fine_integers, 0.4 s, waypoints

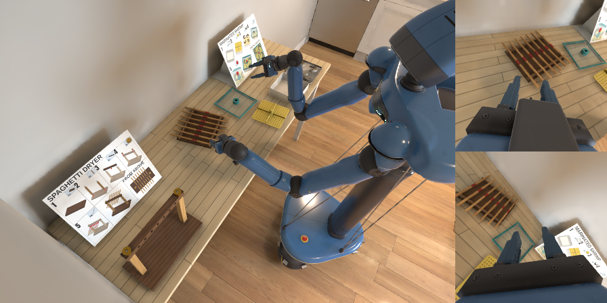R 610 -269 319, 82 -8 -57, 40 -63 66, 44. L 698 82 158, 57 -59 -57, -72 -69 -1, 44. Base. Camera 468 904 1234, 12 -58 -81, -97 -25 4
61031,-26921,31901,22290,9957,11034,4382,69775,8232,15806,23068,-9863,12064,4398,0,0,0

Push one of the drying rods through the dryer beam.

61075,-26918,31832,22293,9960,11029,4382,71684,4689,12054,24990,-7108,12307,2598,1,-6,-2
